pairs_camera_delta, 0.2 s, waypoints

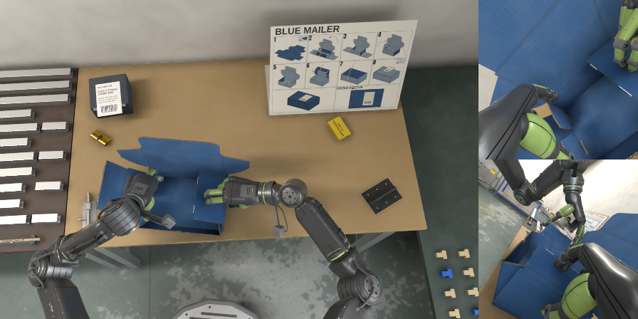R -52 121 1237, -53 24 81, -84 -25 -47, 62, tips 15 8 125, 24 84 126, 6 85 125, -10 40 66, -21 39 60. L -239 103 1200, -6 33 94, -20 92 -34, 96, tips 15 13 123, 24 -105 124, 6 -106 126, -10 -41 65, -21 -39 60. Base. Camera 1290, 0 -35 -94

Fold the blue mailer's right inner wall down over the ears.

R: position x=+2 y=+4 z=+9 rotation rx=-0.5 ry=+1.5 rz=-0.6 grip=-15 thumb thumb_x=+0 thumb_y=+0 thumb_z=+0 index index_x=+0 index_y=+1 index_z=-1 middle middle_x=+0 middle_y=-12 middle_z=-2 ring ring_x=+0 ring_y=+0 ring_z=+0 little little_x=+0 little_y=+0 little_z=+0 | L: position x=+1 y=+4 z=+0 rotation rx=-2.6 ry=-1.3 rz=-9.1 thumb thumb_x=+0 thumb_y=-1 thumb_z=+0 index index_x=+0 index_y=+0 index_z=+0 middle middle_x=+0 middle_y=+0 middle_z=+0 ring ring_x=+0 ring_y=+0 ring_z=+0 little little_x=+0 little_y=+0 little_z=+0 | base forward=+0 left=+0 turn_left=+0.0
